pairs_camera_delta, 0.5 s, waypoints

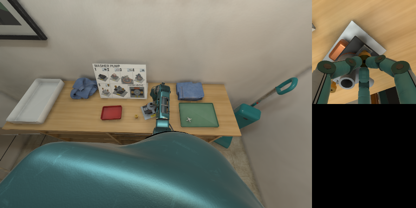R 9 -15 899, 1 50 87, 52 74 -43, 9, tips 0 -13 152, 11 6 151, -11 7 153. Base. Camera 886, 0 -50 -86

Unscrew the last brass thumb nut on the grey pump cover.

position x=+1 y=+4 z=+7 rotation rx=-0.8 ry=-32.5 rz=-55.9 grip=+2 thumb thumb_x=+0 thumb_y=-1 thumb_z=+1 index index_x=+2 index_y=+1 index_z=+3 middle middle_x=+0 middle_y=+0 middle_z=+0 | base forward=+0 left=+0 turn_left=+0.0
